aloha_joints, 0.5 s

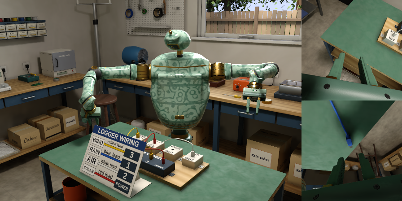R joints 113 73 -124 88 -126 128 -39, 346 -510 961, -51 -5 -86, 11 -99 -1, 32. L joints 129 83 -115 119 -117 61 10, 519 364 1107, 67 -19 -71, -27 -96 1, 32. Torso joints 332. Base. Camera 1916 21 1603, -95 -11 -30, -11 99 -3
[2.245, 1.440, -2.014, 2.071, -2.047, 1.056, 0.166, 0.29, 1.980, 1.277, -2.166, 1.544, -2.207, 2.239, -0.687, 0.29, 0.332, 0.000, 0.000, 0.000]

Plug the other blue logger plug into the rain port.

[2.245, 1.439, -2.014, 2.070, -2.046, 1.056, 0.166, 0.29, 1.855, 1.171, -2.187, 1.422, -2.153, 2.210, -0.709, 0.29, 0.332, 0.000, 0.000, 0.000]
